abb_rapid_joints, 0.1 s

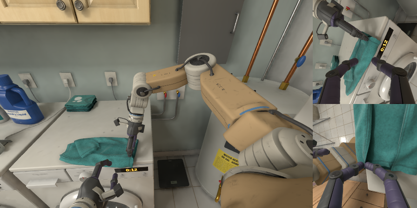R joints 109 38 -120 89 -56 34 -162, 413 -230 39, -14 39 -91, 59 -71 -39, 0, tips 0 -9 144, 0 7 144. L joints 36 4 -69 114 -6 -67 68, 373 -129 74, 59 -65 -48, -62 2 -79, 30, tips 0 23 146, 0 -23 147. Torso joints 458. Base. Head -45 31. Camera 89 -65 499, 60 -60 -52, -70 -71 0
T_ROB_R: MoveAbsJ [109.0,37.7,-120.1,89.3,-56.3,33.9,-162.1], vmax, fine, tool0;
T_ROB_R: g_MoveTo 0.0;
T_ROB_R: Set_thumb [0.0,-9.2,144.2];
T_ROB_R: Set_index [0.0,6.6,144.2];
T_ROB_L: MoveAbsJ [35.8,3.9,-69.0,114.1,-6.1,-66.5,68.3], vmax, fine, tool0;
T_ROB_L: g_MoveTo 29.6;
T_ROB_L: Set_thumb [0.0,23.4,146.1];
T_ROB_L: Set_index [0.0,-22.9,146.9];
Set_torso [457.6];
Set_base [0.0,0.0,0.0];
Set_head [-44.7,31.5];

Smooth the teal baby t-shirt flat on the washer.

T_ROB_R: MoveAbsJ [109.0,38.5,-120.5,89.6,-56.4,33.5,-162.3], vmax, fine, tool0;
T_ROB_R: Set_thumb [0.0,5.5,136.8];
T_ROB_R: Set_index [0.0,-14.5,132.4];
T_ROB_L: g_MoveTo 29.7;
T_ROB_L: Set_thumb [0.0,22.7,146.4];
T_ROB_L: Set_index [0.0,-22.7,147.2];
